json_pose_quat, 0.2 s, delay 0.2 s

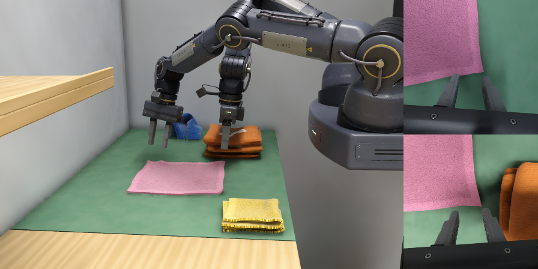R 412 -112 850, 12 1 -99, 3 -100 -1, 36. L 616 -116 849, 19 10 -98, 96 -23 16, 34. Base. Camera 335 1107 1192, 11 -96 -25, -99 -11 -2
{"right": {"position": [0.412, -0.112, 0.850], "rotation": [0.003, -0.998, -0.014, -0.059], "gripper": 0.036}, "left": {"position": [0.616, -0.116, 0.849], "rotation": [0.021, 0.776, 0.621, 0.105], "gripper": 0.034}, "base": [0.000, 0.000, 0.000]}

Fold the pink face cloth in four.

{"right": {"position": [0.412, -0.111, 0.858], "rotation": [0.001, -0.999, -0.010, -0.052]}, "left": {"position": [0.617, -0.114, 0.857], "rotation": [0.017, 0.841, 0.531, 0.102]}}
